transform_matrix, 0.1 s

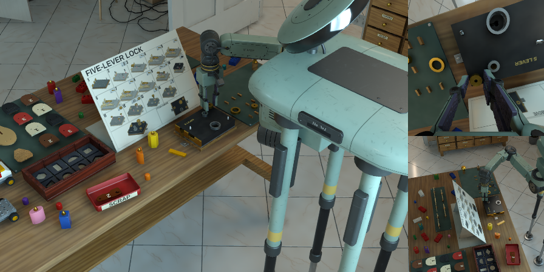R 612 -87 869, 0 0 -100, 27 96 0, 31. Base. Camera -488 1015 1960, 56 -54 -63, -70 -71 0
matrix: -0.962 0.273 -0.001 0.612 0.273 0.962 0.000 -0.087 0.001 0.000 -1.000 0.869; gripper: 0.031
base: 0.000 0.000 0.000

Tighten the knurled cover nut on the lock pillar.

matrix: -0.974 -0.228 -0.001 0.612 -0.228 0.974 0.000 -0.087 0.001 0.000 -1.000 0.869
